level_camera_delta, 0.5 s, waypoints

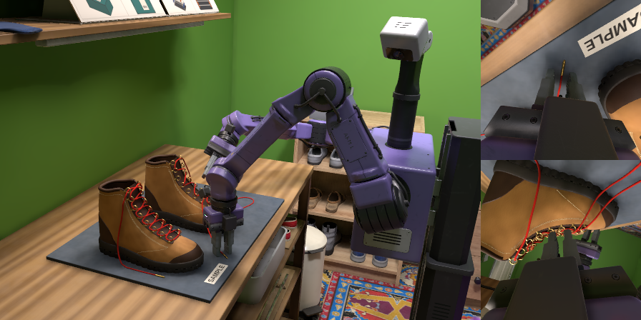R -76 536 1354, -36 57 -73, 88 47 -7, 12. L -25 649 1112, -1 100 0, -89 -1 -46, 23. Base. Camera 671, 1 34 94, 100 -4 0

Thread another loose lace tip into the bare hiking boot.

R500500500 L500488500500500500477 B500500500
